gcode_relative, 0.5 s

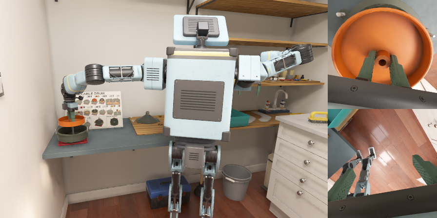R 326 -348 1117, 0 0 -100, 0 -100 0, 110. L -24 797 940, 0 0 -100, -53 -85 1, 27. Base. Camera -1169 5 1359, 95 16 -25, 17 -99 3

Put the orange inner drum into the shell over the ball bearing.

T2 G91 G1 X0.6 Y-1.1 Z-6.5 A0.0 B0.0 C0.0 S14.1
